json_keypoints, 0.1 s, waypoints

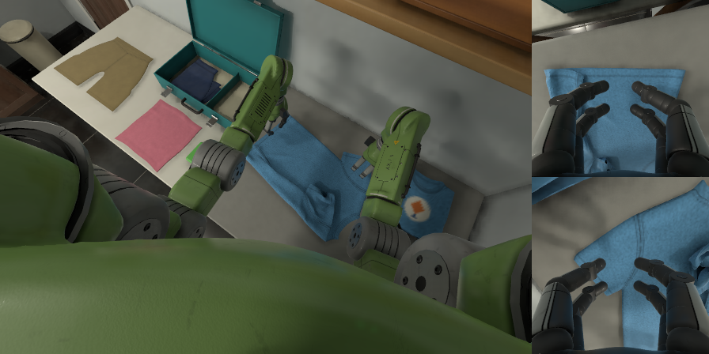R 459 -275 857, -1 0 -100, -80 60 0, 37, tips 18 -26 147, 18 26 146, -18 27 146, -18 -27 146. L 558 77 862, 0 0 -100, 80 -59 0, 29, tips 18 22 147, 18 -23 146, -18 -23 147, -18 23 147. Base. Camera 88 10 1567, 34 7 -94, 20 -98 0
{"right": {"points": [459.6, -274.6, 976.7, 481.7, -292.1, 856.7, 436.1, -258.2, 856.8], "thumb": [18.3, -26.4, 146.6], "index": [18.4, 26.4, 146.4], "middle": [-18.4, 26.6, 146.4], "ring": [-18.4, -26.9, 146.3]}, "left": {"points": [557.5, 76.8, 981.9, 577.7, 62.8, 861.9, 538.1, 92.0, 861.9], "thumb": [18.2, 22.3, 146.9], "index": [18.4, -22.9, 146.2], "middle": [-18.4, -22.8, 146.9], "ring": [-18.4, 22.5, 146.8]}, "base": [0.0, 0.0, 0.000]}

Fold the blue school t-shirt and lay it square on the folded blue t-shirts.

{"right": {"points": [460.8, -275.3, 976.7, 481.5, -292.0, 856.4, 436.0, -258.3, 857.1], "thumb": [18.3, -26.6, 146.9], "index": [18.4, 26.5, 146.3], "middle": [-18.4, 27.4, 146.4], "ring": [-18.4, -27.4, 146.4]}, "left": {"points": [557.3, 77.1, 981.9, 577.6, 63.0, 861.9, 538.0, 92.2, 861.8], "thumb": [18.2, 22.4, 146.9], "index": [18.4, -22.6, 146.7], "middle": [-18.4, -23.6, 146.5], "ring": [-18.4, 22.5, 147.0]}, "base": [-0.1, 0.0, 0.001]}
